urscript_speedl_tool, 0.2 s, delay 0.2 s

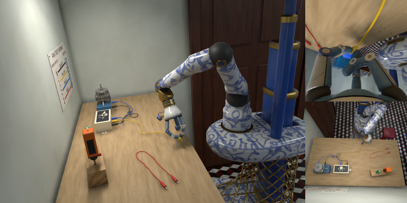R 72 610 996, 25 85 -45, 92 -7 38, 11, tips 0 -19 138, -18 -10 95, 1 1 142. Base. Camera 664, -4 39 92, 100 10 0

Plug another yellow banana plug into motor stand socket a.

speedl(in_tool([-0.028, 0.000, -0.156, 0.12, 0.21, -0.52]), a=5)
rq_move(233)
set_thumb([0.000, 0.000, 0.000])
set_index([0.000, 0.000, 0.000])
set_middle([0.000, 0.000, 0.000])
set_base([0.000, 0.000, 0.00])
